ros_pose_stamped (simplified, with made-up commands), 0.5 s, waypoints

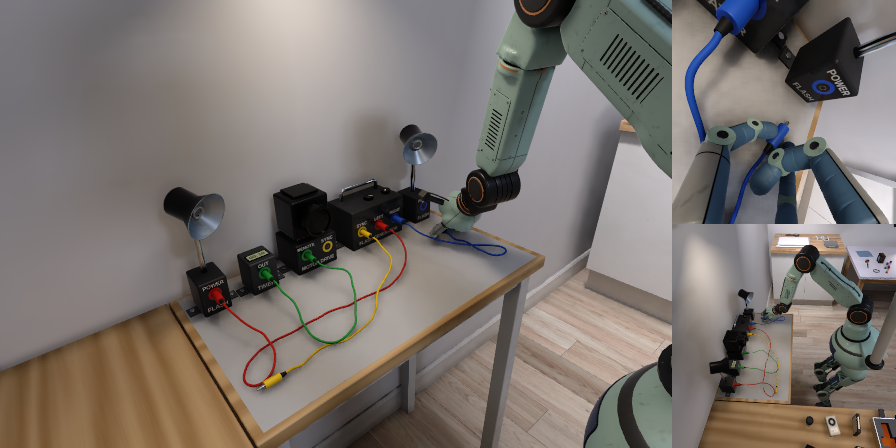R 545 -233 19, 67 -28 -69, -1 -93 37, 24, tips 0 -17 141, -18 -11 96, -16 16 149. Base. Camera -32 488 494, 73 -51 -46, -60 -80 -6
pose: {position: {x: 0.5454, y: -0.2332, z: 0.0185}, orientation: {x: 0.916, y: 0.060, z: 0.354, w: 0.176}}
gripper: {position: 0.0241}
thumb: {thumb_x: 0.0000, thumb_y: -0.0170, thumb_z: 0.1414}
index: {index_x: -0.0178, index_y: -0.0108, index_z: 0.0959}
middle: {middle_x: -0.0158, middle_y: 0.0158, middle_z: 0.1488}
base: {forward: 0.0000, left: 0.0000, turn_left: 0.000}

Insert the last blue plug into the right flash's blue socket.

pose: {position: {x: 0.5280, y: -0.2354, z: 0.0371}, orientation: {x: 0.917, y: 0.060, z: 0.354, w: 0.176}}
gripper: {position: 0.0245}
thumb: {thumb_x: 0.0000, thumb_y: -0.0134, thumb_z: 0.1365}
index: {index_x: -0.0179, index_y: -0.0109, index_z: 0.0956}
middle: {middle_x: -0.0252, middle_y: 0.0084, middle_z: 0.1471}
base: {forward: 0.0000, left: 0.0001, turn_left: 0.000}
